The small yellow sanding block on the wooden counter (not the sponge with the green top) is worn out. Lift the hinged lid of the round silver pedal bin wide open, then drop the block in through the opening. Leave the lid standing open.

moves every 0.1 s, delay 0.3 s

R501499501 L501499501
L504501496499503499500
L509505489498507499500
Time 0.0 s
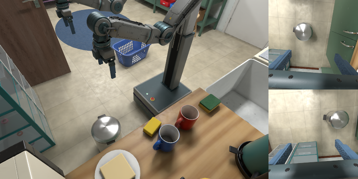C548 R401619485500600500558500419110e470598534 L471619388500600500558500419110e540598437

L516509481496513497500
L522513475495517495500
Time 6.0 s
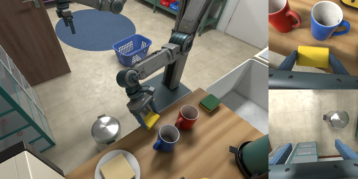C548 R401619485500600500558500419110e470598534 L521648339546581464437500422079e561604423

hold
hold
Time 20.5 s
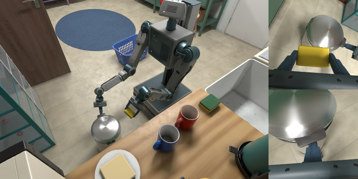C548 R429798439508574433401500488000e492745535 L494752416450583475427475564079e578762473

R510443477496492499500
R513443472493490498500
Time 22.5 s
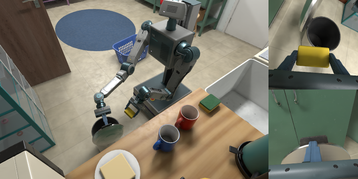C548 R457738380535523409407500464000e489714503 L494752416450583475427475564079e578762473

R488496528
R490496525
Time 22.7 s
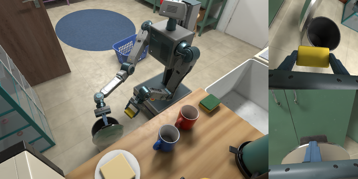C548 R456737381535523409407500464000e490714504 L495752416450583475427475564079e578762473

R494497516
hold
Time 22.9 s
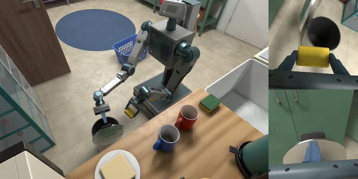C548 R454737386535523409407500464000e491719506 L495752416450583475427475564079e578762473

hold
hold
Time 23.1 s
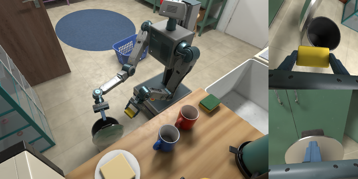C548 R452737390535523409407500464000e491723509 L495752416450583475427475564079e578762473

R494502517503502501500 L489502499
R487505533507504501500 L476505497
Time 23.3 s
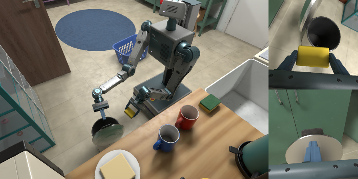C548 R451737391535523409407500464000e491724510 L495752416450583475427475564079e578762473

R480509549511506502500 L460509494
R477509554513506503500 L451512492
R476511558514507503500 L445516491
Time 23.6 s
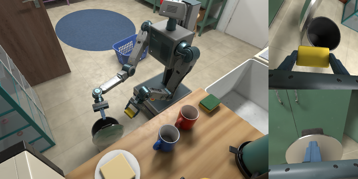C548 R451737392535524409407500464000e491725511 L494752415450583475427475564079e577762473

R476511559514507503500 L442519491
R475511560514507503500 L442524491
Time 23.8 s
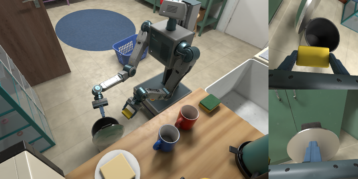C548 R448738400531530410405501468000e493730515 L487754414450583475427475564079e573760474

R475511560514507503500 L445529492
R475511560515507503500 L450536493
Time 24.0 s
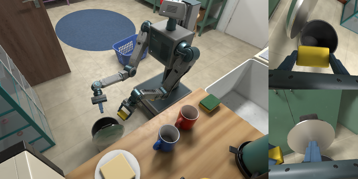C548 R443740410527538412404502472000e493735520 L478757413450583475427476564079e566758473

R476511560515507503500 L455542495
R476510559514507503500 L461547497
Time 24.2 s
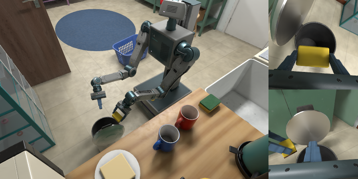C548 R439743421522546414403502476000e493739525 L467761411450583475427476564079e560755473

R477509557514507503500 L468550498
R479509552513506502500 L476548499
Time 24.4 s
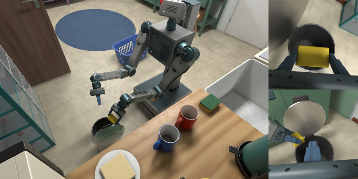C548 R434745431517554417402502481000e492742530 L458767409450583475427476564079e555753471

R481507546511505502500 L483545500
R485506538509504502500 L489538500
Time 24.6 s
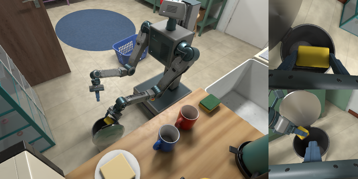C548 R430747441513561422401502485000e491745536 L451776409450583475427476564079e552751470

R488505531507503502500 L493531500
R493502519505502501500 L497519500
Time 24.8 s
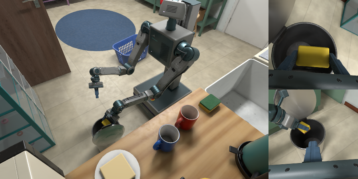C548 R426749451509567426401501490000e489746541 L446785408450583475427476564079e550749469

R497500509 L499508500
hold
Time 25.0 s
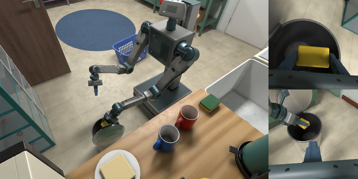C548 R423750458506571430400501492000e487747545 L443792408450583475427476564079e549748468

hold
hold
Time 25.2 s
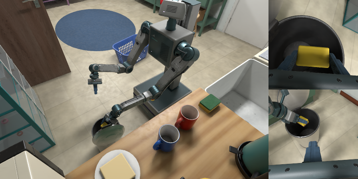C548 R421751463504574433400500494000e486747547 L442797408450583475427476564079e548748467

hold
hold
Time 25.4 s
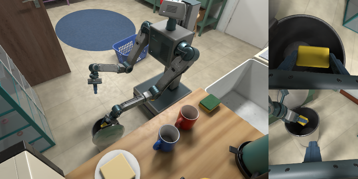C548 R421751463504574433400500494000e486747548 L442797408450583475427476564079e548748467

R500499500 L500498499
hold
L500499499
hold
R501499500
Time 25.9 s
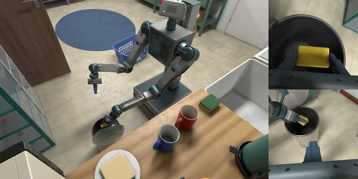C548 R421751463504574433400500494000e486747547 L442797408450583475427476564079e548748467

hold
L501498500500500500531
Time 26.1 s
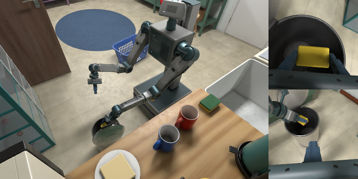C548 R421751463504574433400500494000e486747547 L442797408450583475427476564079e548748467

L501497500
L500496500
L500495500
L500492500
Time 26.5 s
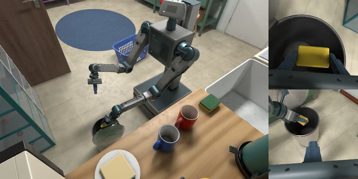C548 R421751463504574433400500494000e486747547 L442797408450583475427476564079e548748467

L501486500
L501477501
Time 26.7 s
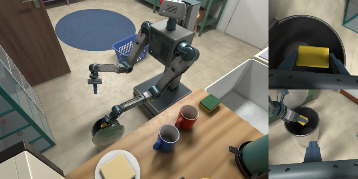C548 R421751463504574433400500494000e486747547 L442797408450583475427476564089e548748467

L502466501
L504456501
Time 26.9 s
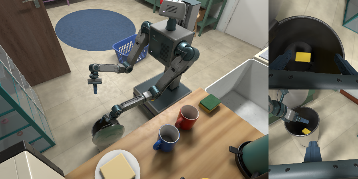C548 R421751463504574433400500494000e486747547 L442796408450583475427476564110e548748467

L510449502
L517445504
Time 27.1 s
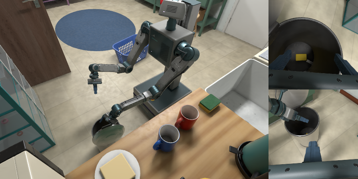C548 R421751463504574433400500494000e486747547 L442793408450583475427476564110e548748467

L523447506
L526451507
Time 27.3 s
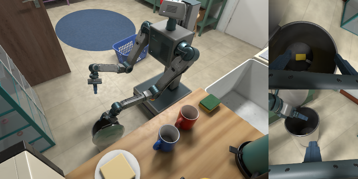C548 R421751463504574433400500494000e486747547 L443786408450583475427476564110e548748468

L525458506
L523463505
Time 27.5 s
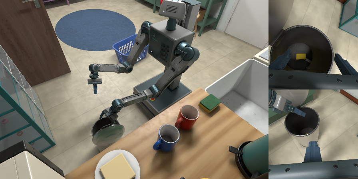C548 R421751463504574433400500494000e486747547 L445777409450583475427475564110e548748469

L519470505
L515476504
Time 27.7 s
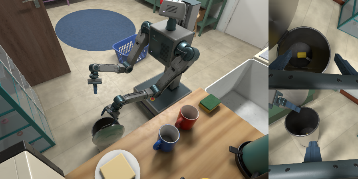C548 R421751463504574433400500494000e486747547 L449768410450583475427475564110e549749471

L509485503
L505492501
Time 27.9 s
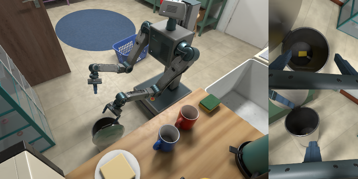C548 R421751463504574433400500494000e486747547 L454761411450583475427475564110e550750472

hold
hold
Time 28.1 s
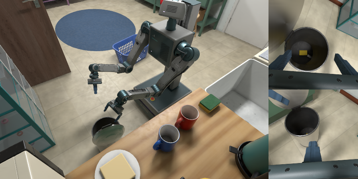C548 R421751463504574433400500494000e486747547 L456756412450583475427475564110e550750472

hold
R501498500500500500540
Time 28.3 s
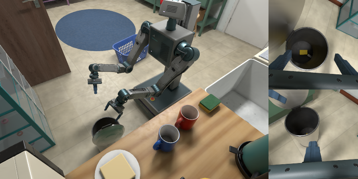C548 R421751463504574433400500494000e486747547 L457755412450583475427476564110e550750473

R501498500500500500540
R500498500500500500540
R500498500500500500540
R500499500500500500540
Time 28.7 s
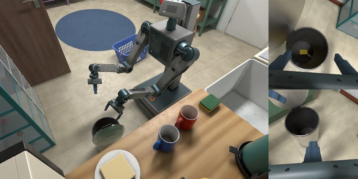C548 R421751463504574433400500494000e486747547 L458755412450583475427476564110e550750473

R501499500500500500540
R501499500500500501540
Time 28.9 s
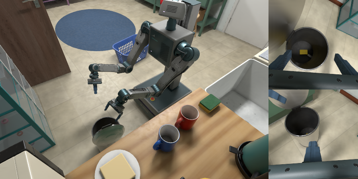C548 R421751463504574433400500494007e486747547 L458755412450583475427476564110e550750473

R501499500500500501540
R501498500500500500531
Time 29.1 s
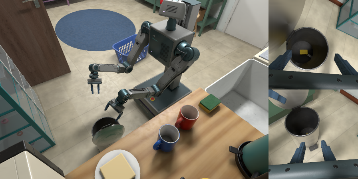C548 R421751463504574433400501494049e485747547 L458755412450583475427476564110e550750473

hold
hold
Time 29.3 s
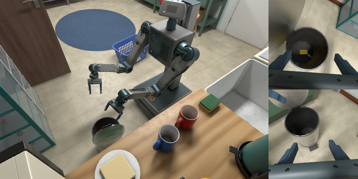C548 R421751463504575433400500494089e486747547 L458755412450583475427476564110e550750472

R500499501
hold
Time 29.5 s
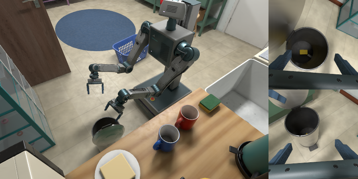C548 R421751463504575433400500494109e486747547 L458755412450583475427476564110e550750472

hold
hold
hold
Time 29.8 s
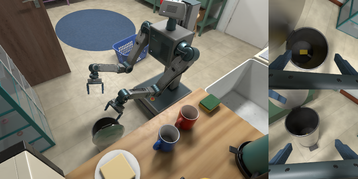C548 R421751463504575433400500494109e486747547 L458755412450583475427476564110e550750472

hold
hold
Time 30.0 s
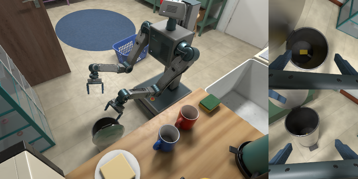C548 R421751463504575433400500494109e485747547 L458755412450583475427476564110e550750472

hold
hold
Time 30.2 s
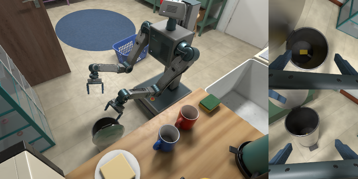C548 R421751463504575433400500494109e486747547 L458755412450583475427476564110e550750472

hold
hold
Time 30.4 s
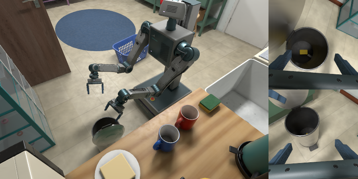C548 R421751463504575433400500494109e485747547 L458755412450583475427476564110e550750473

hold
hold
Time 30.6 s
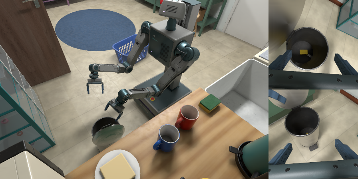C548 R421751463504575433400500494109e485747547 L458755412450583475427476564110e550750473

done
